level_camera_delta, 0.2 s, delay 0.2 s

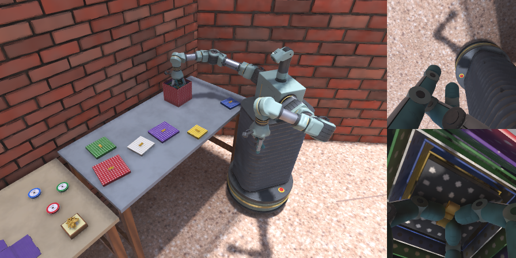R -129 1005 1708, 1 100 1, 65 -1 76, 11, tips 0 -16 132, 10 8 131, -9 8 131. L 300 851 880, 0 100 0, -87 0 49, 32, tips 0 -34 130, 16 -14 157, -15 -7 155. Base. Camera 1936, 0 64 77, 100 1 0

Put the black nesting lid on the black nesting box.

R500513501500500500489t500505497i498494497m503494497 L500500500500500500501t500500500i500500500m500500500 B500500500
